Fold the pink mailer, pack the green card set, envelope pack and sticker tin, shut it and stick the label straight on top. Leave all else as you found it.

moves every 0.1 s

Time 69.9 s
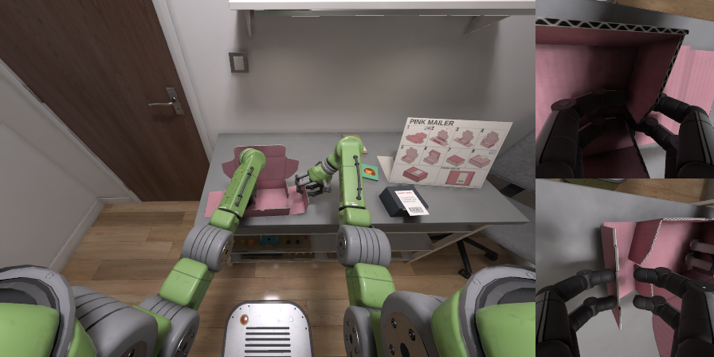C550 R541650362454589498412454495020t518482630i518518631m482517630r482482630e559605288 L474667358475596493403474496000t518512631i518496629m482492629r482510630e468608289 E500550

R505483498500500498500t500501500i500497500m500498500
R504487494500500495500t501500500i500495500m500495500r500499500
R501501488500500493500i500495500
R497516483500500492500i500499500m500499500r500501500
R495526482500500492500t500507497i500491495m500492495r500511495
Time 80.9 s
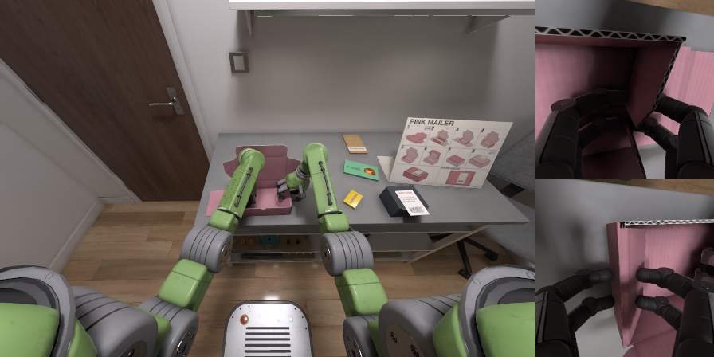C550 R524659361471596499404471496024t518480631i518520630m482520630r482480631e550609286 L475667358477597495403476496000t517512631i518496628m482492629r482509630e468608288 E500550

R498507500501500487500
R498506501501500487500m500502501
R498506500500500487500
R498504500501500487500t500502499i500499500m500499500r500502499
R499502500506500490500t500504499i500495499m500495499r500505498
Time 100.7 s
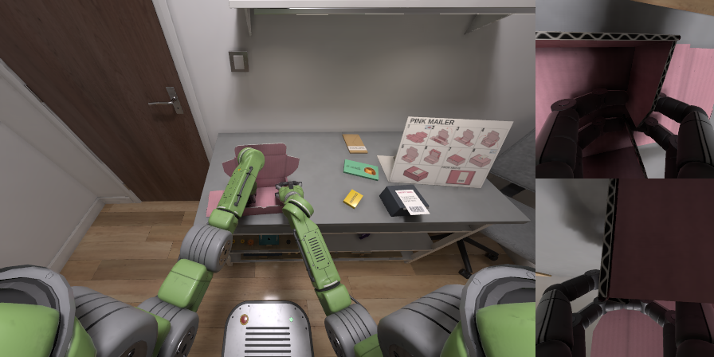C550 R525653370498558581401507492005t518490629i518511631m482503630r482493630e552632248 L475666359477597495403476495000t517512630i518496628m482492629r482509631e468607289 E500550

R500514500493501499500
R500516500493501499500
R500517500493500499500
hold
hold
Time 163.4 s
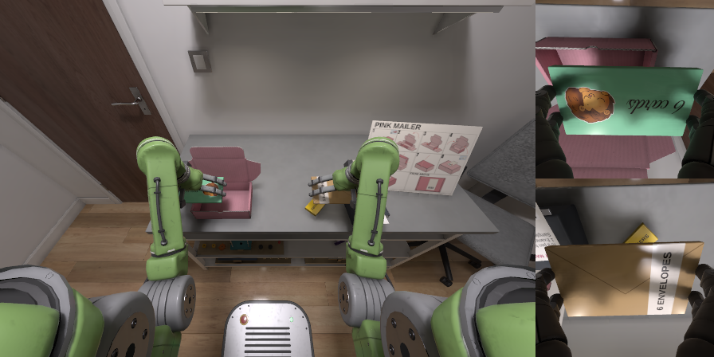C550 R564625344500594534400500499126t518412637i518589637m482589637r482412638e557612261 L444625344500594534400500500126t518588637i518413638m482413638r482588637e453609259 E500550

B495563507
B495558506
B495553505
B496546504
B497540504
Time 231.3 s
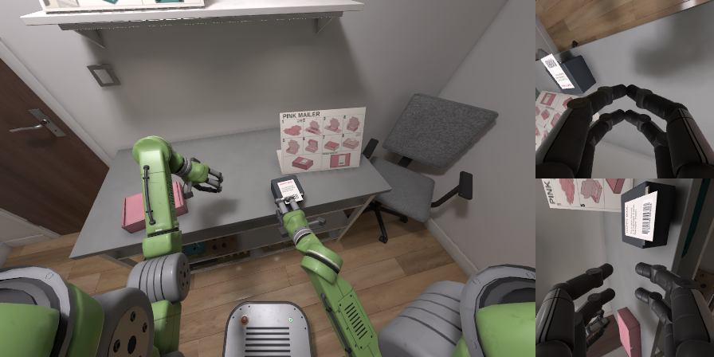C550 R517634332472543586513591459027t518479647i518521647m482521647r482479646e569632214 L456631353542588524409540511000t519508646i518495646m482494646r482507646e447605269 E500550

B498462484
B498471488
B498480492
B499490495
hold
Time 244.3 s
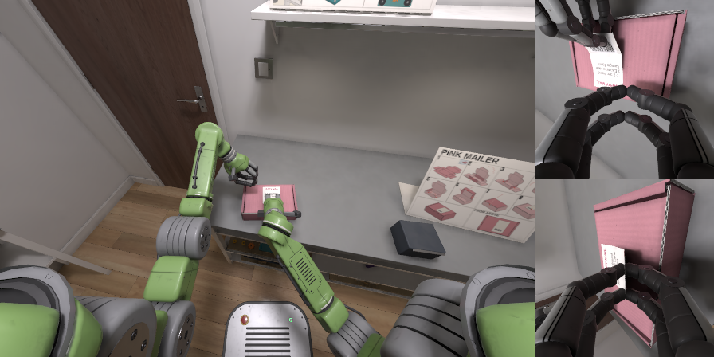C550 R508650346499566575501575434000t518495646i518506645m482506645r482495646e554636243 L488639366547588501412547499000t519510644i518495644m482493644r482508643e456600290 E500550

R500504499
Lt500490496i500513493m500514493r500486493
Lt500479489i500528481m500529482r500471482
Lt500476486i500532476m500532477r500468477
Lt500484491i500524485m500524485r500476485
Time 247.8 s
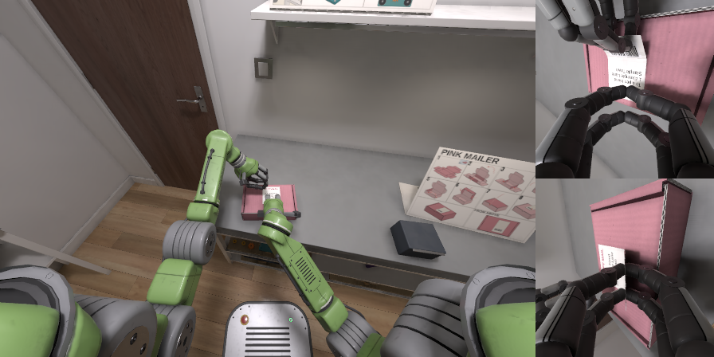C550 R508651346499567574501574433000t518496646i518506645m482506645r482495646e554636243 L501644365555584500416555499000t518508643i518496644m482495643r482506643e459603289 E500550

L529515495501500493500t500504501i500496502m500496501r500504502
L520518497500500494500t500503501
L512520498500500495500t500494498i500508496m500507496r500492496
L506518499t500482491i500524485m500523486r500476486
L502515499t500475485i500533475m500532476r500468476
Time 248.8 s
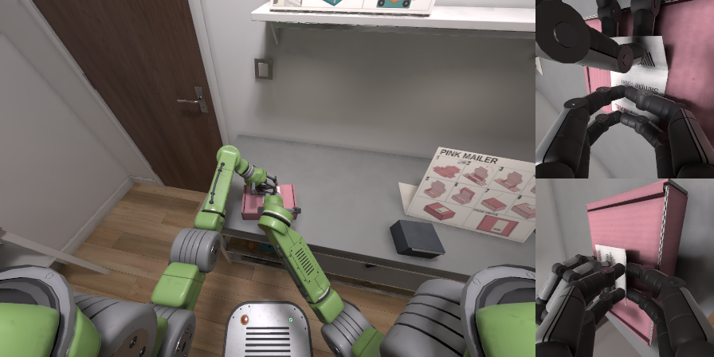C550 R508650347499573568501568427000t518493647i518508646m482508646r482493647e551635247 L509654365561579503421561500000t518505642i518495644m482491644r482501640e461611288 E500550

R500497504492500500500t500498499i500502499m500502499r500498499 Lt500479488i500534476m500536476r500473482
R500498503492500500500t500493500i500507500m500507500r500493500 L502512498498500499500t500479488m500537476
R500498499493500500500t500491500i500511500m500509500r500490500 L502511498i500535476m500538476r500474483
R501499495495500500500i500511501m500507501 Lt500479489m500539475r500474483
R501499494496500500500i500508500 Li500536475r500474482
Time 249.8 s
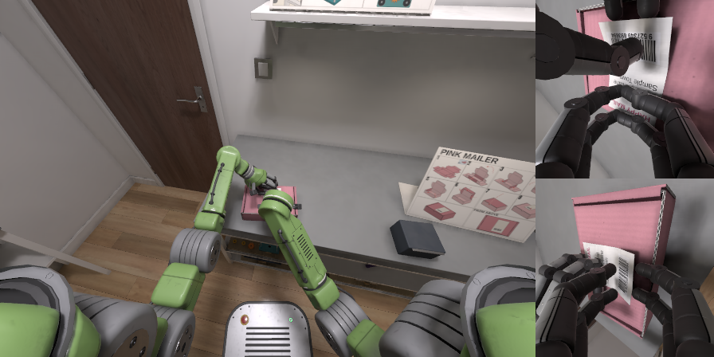C550 R508650343498584554501554416024t518483647i518522646m482517646r482483646e548632253 L509654365561579502421562499000t519501643i518493646m482489647r482497641e461611287 E500550

Ri500498500 Lm500543471r500473480
Ri500495500
R500501501499500500500
Li500540473
hold
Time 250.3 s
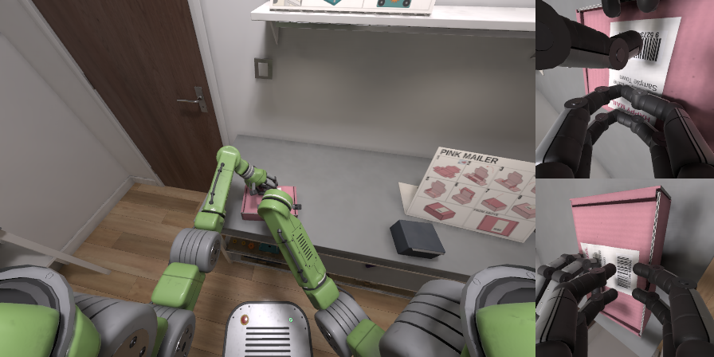C550 R508650343499585553501553415019t518483647i518518646m482517646r482483646e548631253 L509654365562579502421562500000t519501643i518493646m482489647r482497642e461611288 E500550

Li500540472
hold
R500501501
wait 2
R502504485507502500500
R503508470515503500500
R504512464519503500500
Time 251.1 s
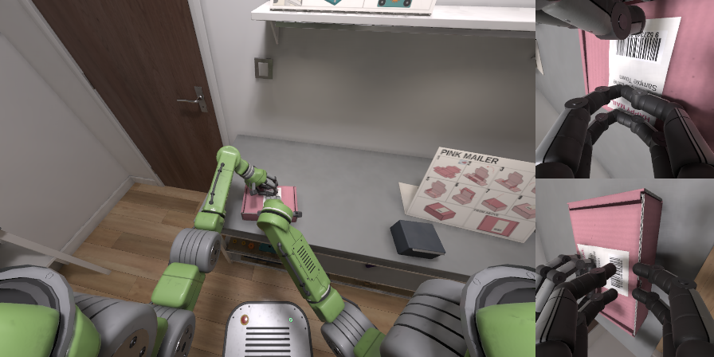C550 R509652337501579561499561421019t518483647i518518646m482517646r482483646e553634245 L509654365562579502421562499000t519501643i518493646m482489647r482497642e461611287 E500550

R504514471518503500500 L500509497498501500500
R503521483516502500500 L501508497498502500500
R501526495513501499500 L502507496499503500500
R500522502508500499500 L502506494499503500500
R500512505 L502505493498503500500t500479487
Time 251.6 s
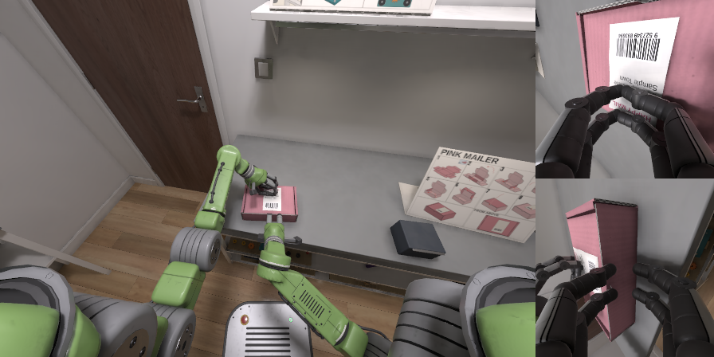C550 R510661330503562579498579438019t518483647i518518646m482517646r482483646e567636233 L509654364562579501421562502000t519502643i518493646m482490647r482497642e461610288 E500550

R500504503 L502504489
L502504485
L501504481499501500500
L499504479
L499504478
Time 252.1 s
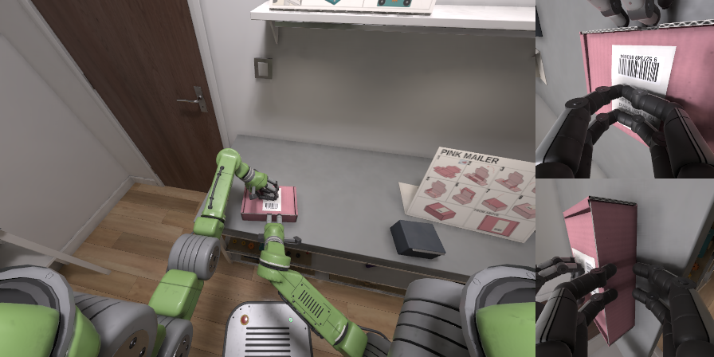C550 R510662331503561579498579439019t518483647i518518646m482517646r482483646e566637233 L510654358562579499421562503000t519502644i518493646m482490647r482498642e460612283 E500550

L499504479
L499503479
L499503480
L500504485
L500504491
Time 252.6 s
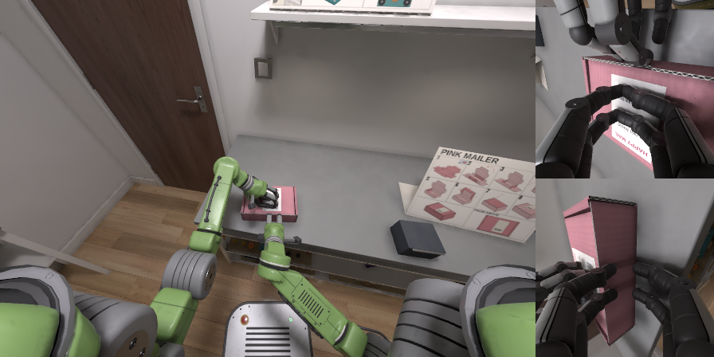C550 R510662331503561579498579439019t518483647i518518646m482517646r482483646e566637233 L509655349562579499421562503000t519503644i518494646m482490647r482498642e460614274 E500550

L500505496
L500506497
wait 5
R500500499
hold
hold
hold
R506490491t500494499i500505500m500506500r500494500 L497492497t500482489i500535477m500539475r500477483
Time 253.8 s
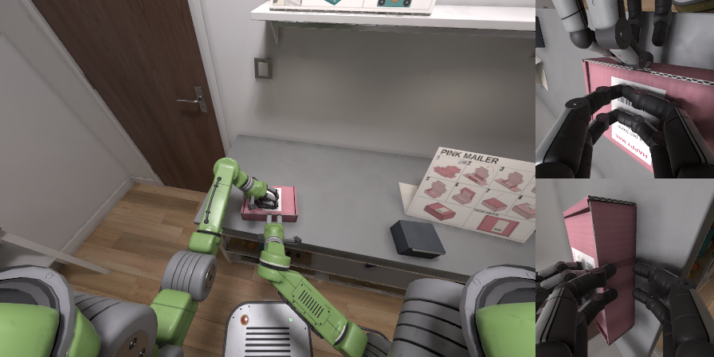C550 R510662331503561579498579439019t518483647i518518646m482517646r482482646e566637233 L509655349562579499421562503000t519503644i518494646m482490647r482498642e460614274 E500550

R513480483t500489499i500510500m500511500r500490500 L493478497500500501500t500498497i500515491m500519489r500496496
R523473485497500500500t500491500 L483469499503499503500t500517501i500488499m500492498r500520503
R532471493494500501500 L471472497505499506500t500521502i500478500m500482499r500528504
R540469501491500501500 L458477497508499509500t500520503i500478502m500481501e492498489
R544468506490500500500 L450480497510498511500e491505488
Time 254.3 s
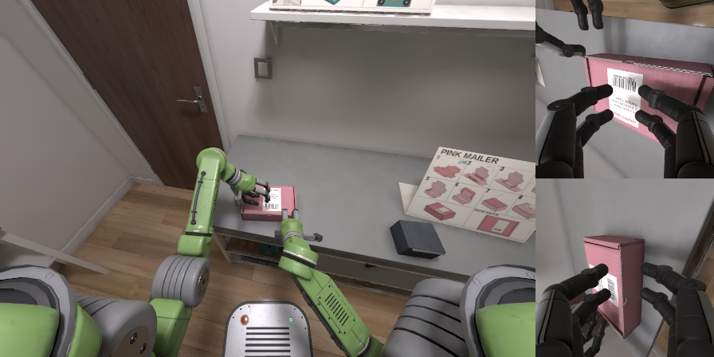C550 R525648327502569573497573431039t518472647i518527646m482528646r482473646e569632225 L495642348554584507416553507034t519526646i518475646m482475646r482524646e457610271 E500550

R546467510490500500500e472496499 L446482498511498511500e491506488
R546468511490500500500 L445483498510498512500e492506490
R546468510490500500500 L446484497510498512500
R544470509490501500500 L446483497511498513500
R533478506493501500500 L446484497511498513500
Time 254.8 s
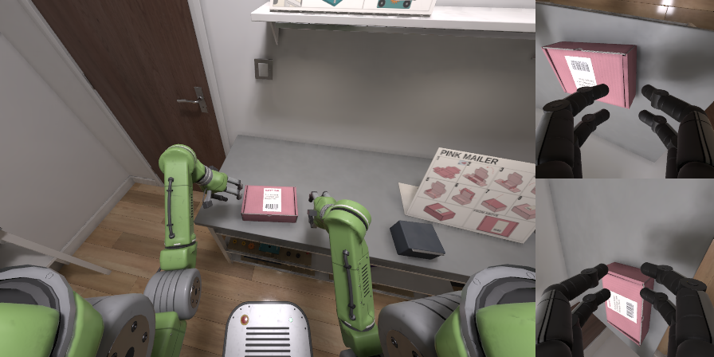C550 R548633332501580559497559420039t518472647i518528646m482528646r482473646e556628231 L467634347535590525406533511040t519528647i518473646m482472646r482527646e453614264 E500550

R520486503496501499500 L450484497510498512500
R508494501498500499500 L468490497
L487496498502500503500
R500500499
hold
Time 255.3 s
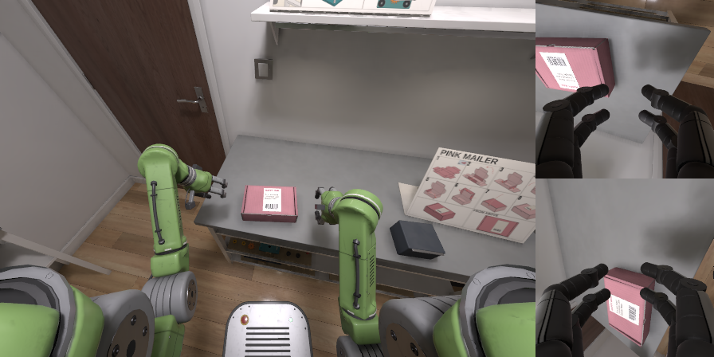C550 R552631332502582557498557418039t518472647i518528646m482528646r482473646e554626235 L456631347527591532404525512040t519528647i518472646m482472646r482527646e451614262 E500550

hold
hold
hold
hold
hold
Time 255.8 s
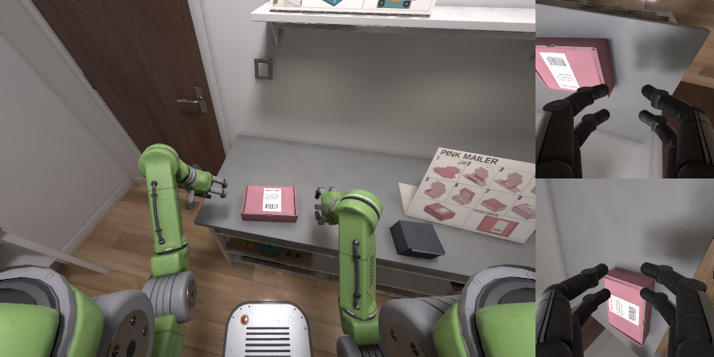C550 R552631332502582557498557418039t518472647i518528646m482528646r482473646e554626235 L456631347527591532404525512040t519528647i518472646m482472646r482527646e451614262 E500550

hold
hold
hold
hold
hold
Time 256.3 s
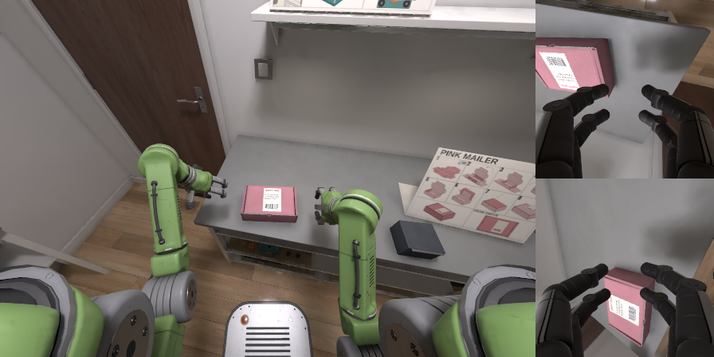C550 R552631332502582557498557418039t518472647i518528646m482528646r482473646e554626235 L456631347527591532404525512040t519528647i518472646m482472646r482527646e451614262 E500550

done
